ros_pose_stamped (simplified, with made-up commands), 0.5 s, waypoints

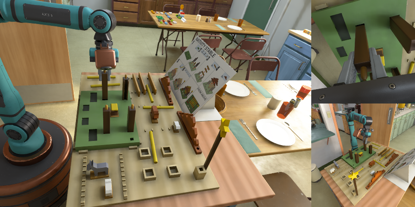R 551 -64 1072, 5 -20 -98, 97 26 0, 23. Base. Camera 735 -804 1530, 5 80 -60, 99 4 14
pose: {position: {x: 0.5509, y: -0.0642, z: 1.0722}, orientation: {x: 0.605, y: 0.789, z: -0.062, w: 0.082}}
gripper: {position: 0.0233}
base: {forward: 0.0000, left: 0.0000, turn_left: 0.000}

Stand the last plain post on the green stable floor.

pose: {position: {x: 0.5504, y: -0.0656, z: 1.0468}, orientation: {x: 0.605, y: 0.789, z: -0.062, w: 0.082}}
gripper: {position: 0.0000}
base: {forward: 0.0001, left: 0.0001, turn_left: 0.000}
